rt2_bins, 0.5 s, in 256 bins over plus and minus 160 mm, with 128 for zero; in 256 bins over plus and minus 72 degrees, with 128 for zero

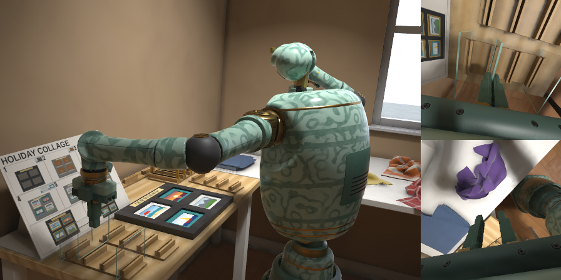R 321 -370 306, -1 0 -100, -96 29 1, 26. L 287 682 110, 0 1 -100, -94 -34 -1, 2. Base. Camera -608 1219 605, 65 -72 -24, -73 -68 6

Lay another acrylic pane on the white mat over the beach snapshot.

0 128 128 128 128 128 128 195 156 57 137 125 141 128 255 128 128 128
